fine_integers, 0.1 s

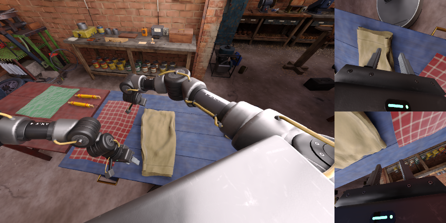R 699 -51 928, 53 -19 -83, 57 80 18, 50. L 331 81 901, -18 -30 -94, 47 81 -35, 49. Base. Camera 121 -28 1507, 58 -23 -78, -37 -93 0
69864,-5082,92783,8372,24005,-16,4959,33094,8125,90062,-7772,-28985,5184,4913,0,0,0

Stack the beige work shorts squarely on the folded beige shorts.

69883,-5080,92765,8372,24005,-17,4959,33092,8116,90054,-7771,-28979,5184,4913,-561,4,-152
